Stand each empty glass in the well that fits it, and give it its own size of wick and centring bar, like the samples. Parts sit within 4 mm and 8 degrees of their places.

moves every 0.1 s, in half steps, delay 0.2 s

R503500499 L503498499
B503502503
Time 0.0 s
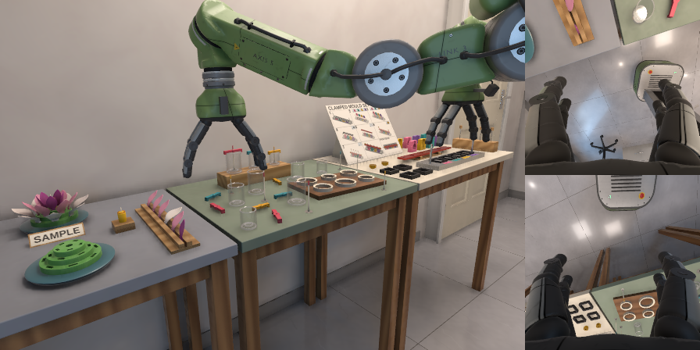C515 R628537463500600500404500473126t518426647i518574647m482574647r482426647e666502402 L480537408500600500596500527126t518574647i518426647m482426647r482574647e548498381

B510508509
B520517519
R495500502 B529525528
L488508505 B537533535
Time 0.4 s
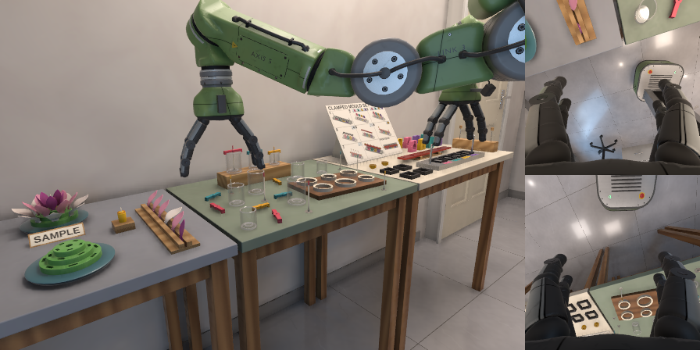C515 R626537464500600500404500472126t518426647i518574647m482574647r482426647e664502403 L479536407500600500596500528126t518574647i518426647m482426647r482574647e547497382

B543539541
B547542545
B549543547
B548543547
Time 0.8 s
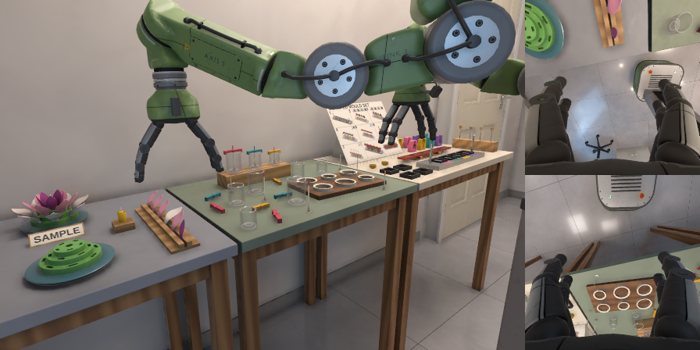C515 R599537474500600500407500463126t518426647i518574647m482574647r482426647e643502417 L459536403500600500593500537126t518574647i518426647m482426647r482574647e529498384

B545540544
R505498496 B541536540
B535531534
B527524527
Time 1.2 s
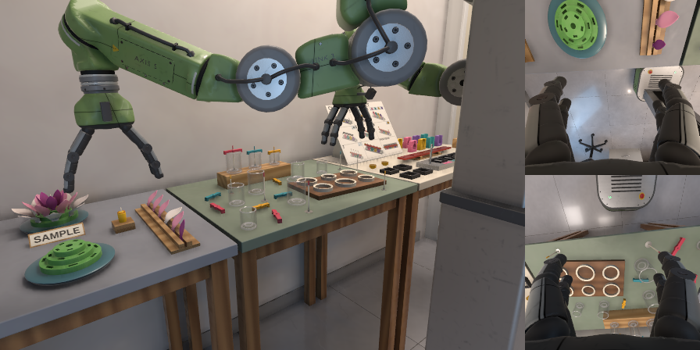C515 R561537484500600500413500451126t518426647i518574647m482574647r482426647e613501433 L431537395500600500587500549126t518574647i518426647m482426647r482574647e504497385

B518515517
B508506508
hold
hold
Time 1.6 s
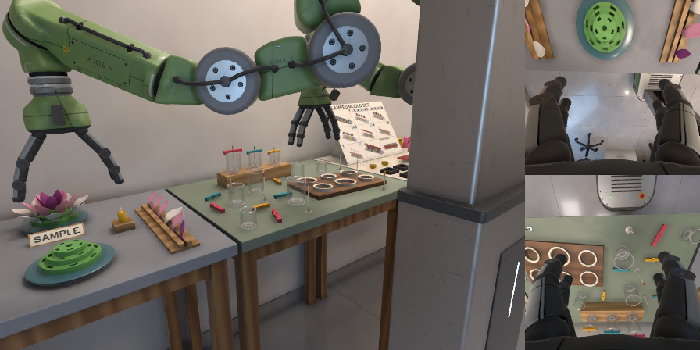C515 R536537487501600500417501444126t518426647i518574647m482574647r482426647e594501440 L414537387501600500583499556126t518574647i518426647m482426647r482574647e490497384

hold
hold
hold
hold
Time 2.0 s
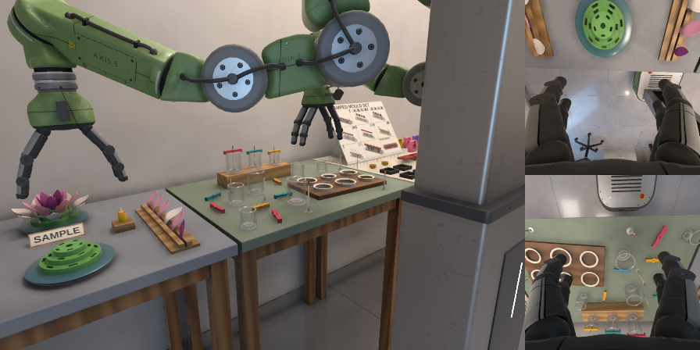C515 R539537486500600500417500444126t518426647i518574647m482574647r482426647e594502441 L417536387500600500583500556126t518574647i518426647m482426647r482574647e490497384

hold
hold
hold
R483512506500494500500t500505500i500495500m500495500r500505500 L504498500500520500500t500495500i500505500m500505500r500495500
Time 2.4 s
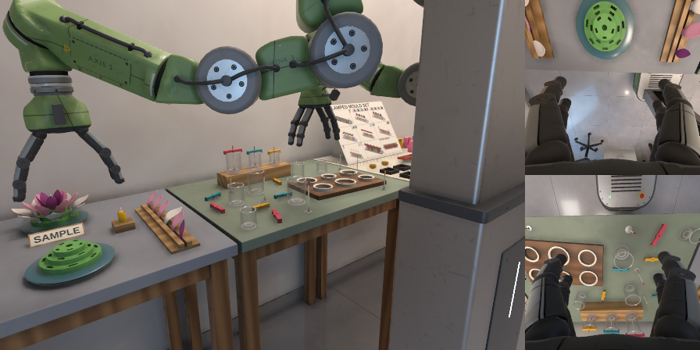C515 R537537487500600500417500444126t518426647i518574647m482574647r482426647e593502441 L415537387500600500583500556126t518574647i518426647m482426647r482574647e489497384

R457530515500484500500t500510500i500490500m500490500r500510500e483510514 L502500501500544500500t500489500i500511500m500511500r500489500e497502501
R443552521500476500500t500511500i500489500m500489500r500511500 L500500500500570500500t500489500i500512500m500512500r500488500
R441570520499470502500t500509500i500489500m500489500r500511500e478516515 L500500500500590500500t500491500i500511500m500511500r500489500e500502500
R458582513501468503500t500507500i500489500m500489500r500511500 L501498498500600500500t500494500i500511500m500511500r500489500
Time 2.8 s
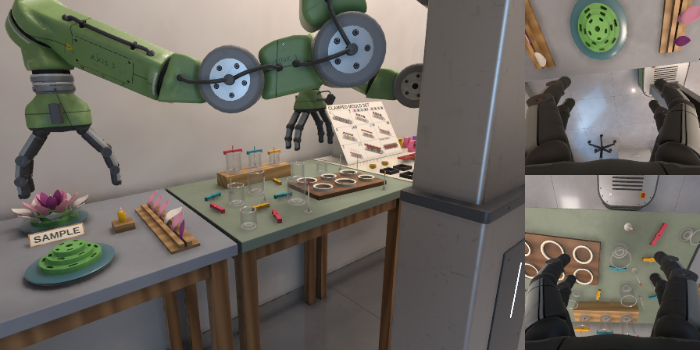C515 R532541488500600500422500438116t518434647i518566647m482566647r482434647e590502443 L416537387500600500593500538115t518566647i518435647m482435647r482565647e489497384

R478584506501470503500t500505500i500489500m500489500r500511500e497520501 L503498499500600500500t500495500i500511500m500511500r500489500e498500499
R495568502501478503500t500505500i500489500m500489500r500511500 L505496498500602500500t500494500i500511500m500511500r500489500e498502499
R500548500501486503500t500506500i500489500m500489500r500511500 L505498498500602500500t500493500i500511500m500511500r500489500
R503526499t500508500i500496500m500496500r500504500 L503498499500602500500t500492500i500511500m500511500r500489500
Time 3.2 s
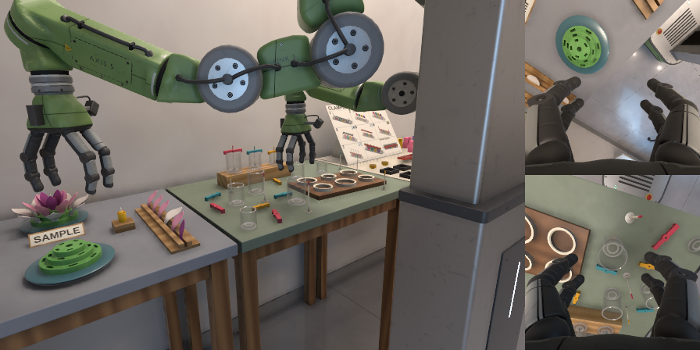C515 R524558491501600499437500422093t518443647i518552647m482552647r482448647e586506446 L416537387500600500595500467092t518557647i518448647m482448647r482552647e489497384

Rt500509500i500496500m500496500r500504500 L502498501500600500500t500492500i500512500m500511500r500488500
Rt500505500i500500499m500500499r500500499 L502498501500600500500t500491500i500512500m500512500r500488500
Rt500505500i500486499m500486499r500514499 L503498499500598500500t500491500i500512500m500512500r500488500
Rt500499500i500499500m500499500r500501500 L503498499500582500500t500491500i500512500m500512500r500488500
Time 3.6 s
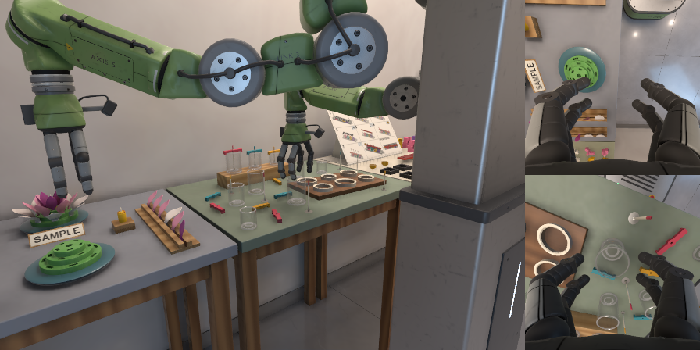C515 R524563491500600500440500420076t518453647i518545647m482545647r482455647e586509446 L416537387500600500548500412069t518547647i518462647m482461647r482538647e490495384

Rt500500499i500499500m500499500r500501500 L503498499500560500500t500489500i500513500m500513500r500487500
Rt500502499i500505500m500505500r500495500 L503498499500532500500t500488500i500513500m500513500r500487500
Rt500503500 Lt500487500i500506500m500506500r500494500
Lt500487500i500505500m500506500r500495500
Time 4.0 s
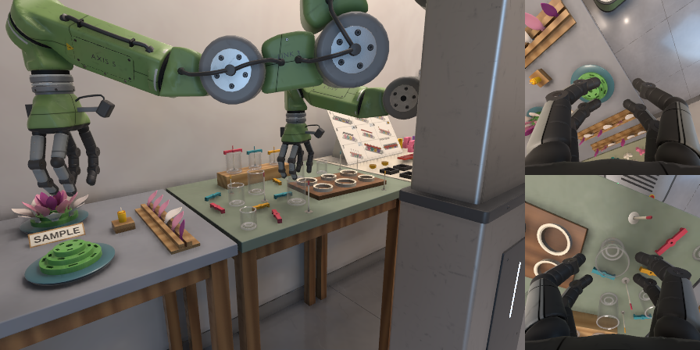C515 R524563491500600500440500420070t518454647i518541647m482541647r482459647e586509446 L416537387500600500496500400041t518534647i518477647m482476647r482523647e490494384

Lt500496499i500503499m500503499r500497499
Lt500492497i500515495m500515495r500485495
Lt500497500i500501500m500501500r500499500
Lt500497501
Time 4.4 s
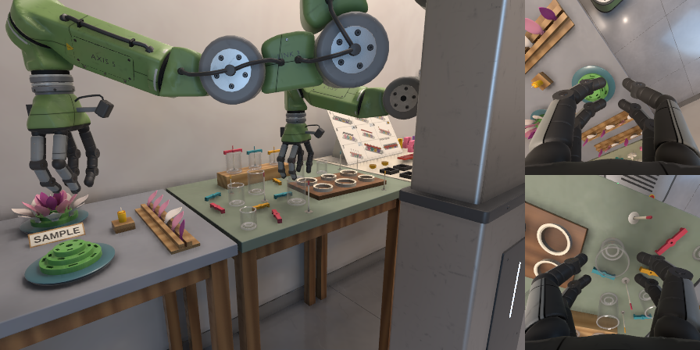C515 R524563491500600500440500420070t518457647i518543646m482543646r482457646e586509446 L416537387500600500495500400021t518521646i518484646m482484646r482516646e490494384

Lt500500501i500496502m500496502r500504502
Lt500498500i500497500m500497500r500503500
R504498500 L505496498i500499500m500499500r500501500
Li500499500m500499500r500501500
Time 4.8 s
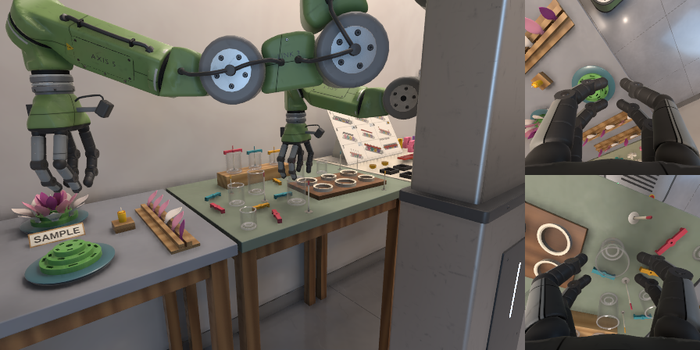C515 R524563491500600500440500420070t518457647i518543646m482543646r482457646e586509446 L416537387500600500495500400016t518518647i518485647m482485647r482515647e490494384

hold
hold
R503520499t500505500i500495500m500495500r500505500
R503540499500498500500
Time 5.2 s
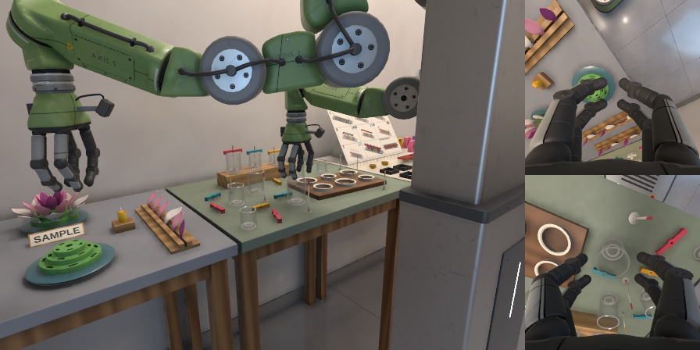C515 R524563491500600500440500420070t518457647i518543646m482543646r482457646e586509446 L416537387500600500495500400015t518516646i518484646m482484646r482516646e490494384

R503542499t500505500i500495500m500495500r500505500
R501532498t500505500i500495500m500495500r500505500
R503518499t500505500i500495500m500495500r500505500
Rt500505500i500495500m500495500r500505500
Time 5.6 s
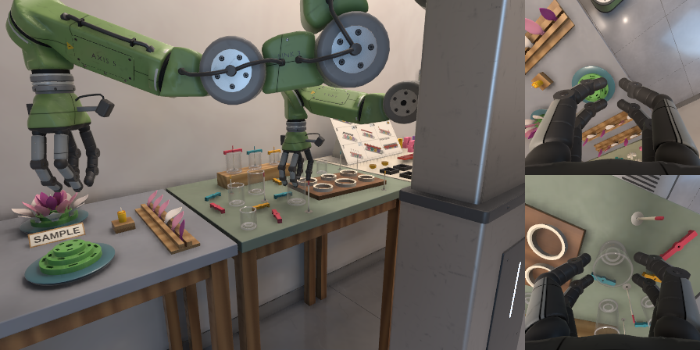C515 R524570491500600500441500419060t518462647i518538647m482538647r482462647e586511446 L416537387500600500495500400015t518516646i518484646m482484646r482516646e490494384

Rt500505500i500495500m500495500r500505500
Rt500505500i500495500m500495500r500505500
Rt500506500i500495500m500499500r500505500
Rt500502499i500497499m500497499r500503499
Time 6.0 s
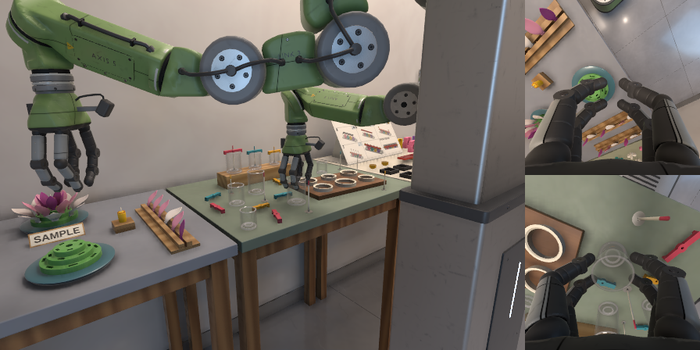C515 R524571491500600500441500419048t518469647i518532647m482533647r482468647e586512446 L416537387500600500495500400015t518516646i518484646m482484646r482516646e490494384

Rt500506498i500491498m500490498r500509498
Rt500510497i500484496m500483496r500515496
Rt500512497i500482496m500481496r500517496
Rm500483496
Ri500484496
hold
R503494499
R505476503500504500500
R514456508500510500500
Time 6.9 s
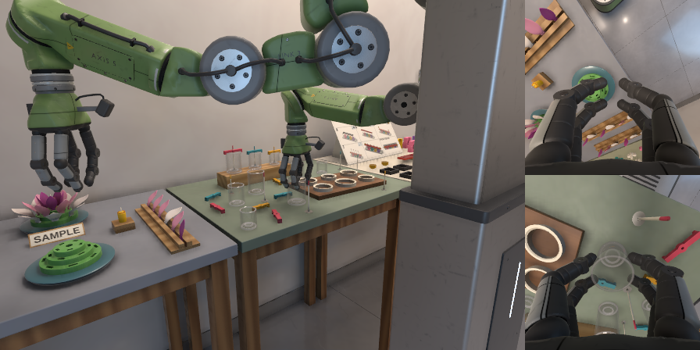C515 R524571491500600500441500419043t519471646i518530646m482531646r482469646e587512446 L416537387500600500495500400015t518516646i518484646m482484646r482516646e490494384

R535448524500518500500
R557452538500526500500
R573464550500530500500
R584478558500534500500
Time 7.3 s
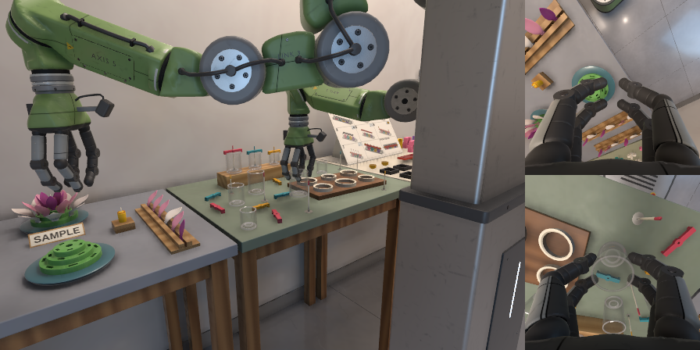C515 R526565493500600500437500422043t519471646i518530646m482531646r482470646e588510446 L416537387500600500495500400015t518516646i518484646m482484646r482516646e490494384

R590490561501534498500
R591496562501534498500
R591502562501534498500
R590504561501534498500
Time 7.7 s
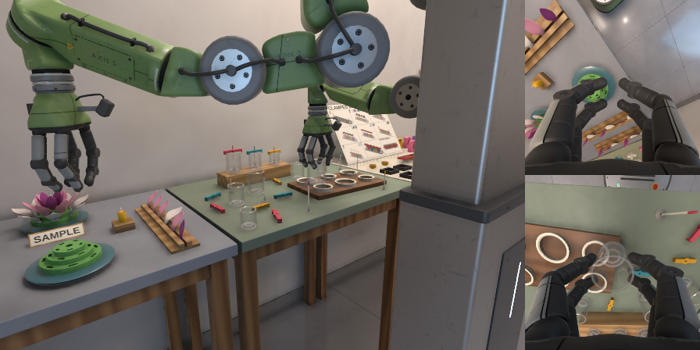C515 R544559505499600500419499441043t519471646i518530646m482531646r482470646e591508445 L416536387500600500495500400015t518516646i518484646m482484646r482516646e490494384

R583504557501532498500
R573506550501528498500
R554512535501518498500
R532512520501510498500
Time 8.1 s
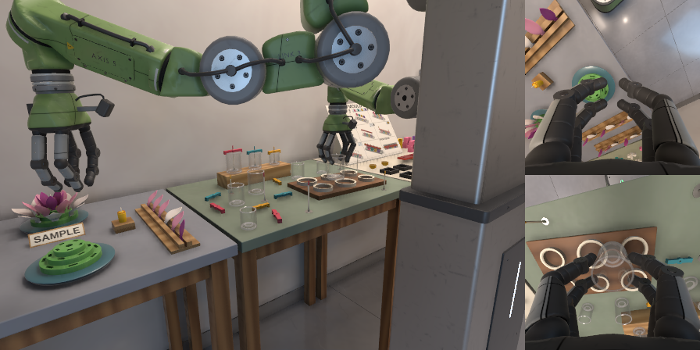C515 R562560518499600500408499462043t519471646i518530646m482531646r482470646e593509448 L416537387500600500495500400015t518516646i518484646m482484646r482516646e490494384

R515508510
L501500498
hold
hold
